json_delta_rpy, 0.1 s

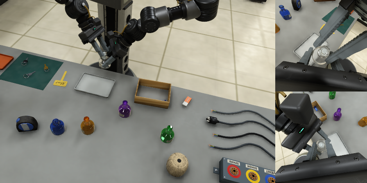R 455 267 974, 2 59 -81, 100 -4 0, 29. L 456 268 922, 43 -52 -74, -77 -64 0, 54. Camera 1121 701 1613, -62 -23 -75, -43 90 8

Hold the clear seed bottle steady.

{"right": {"grip": 0.32}, "left": {"grip": 0.40}}
